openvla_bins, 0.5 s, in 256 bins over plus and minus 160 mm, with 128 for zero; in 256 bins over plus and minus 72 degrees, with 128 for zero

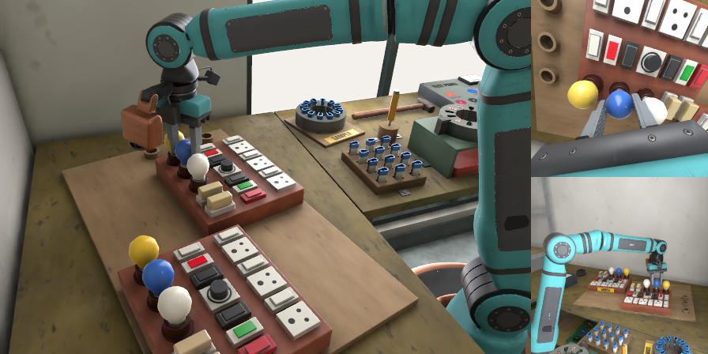R -167 -59 889, -2 83 56, 88 28 -38, 44. Base. Camera 568, 3 -83 -56

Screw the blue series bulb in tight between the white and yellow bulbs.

128 128 128 126 209 183 96 128 128 128
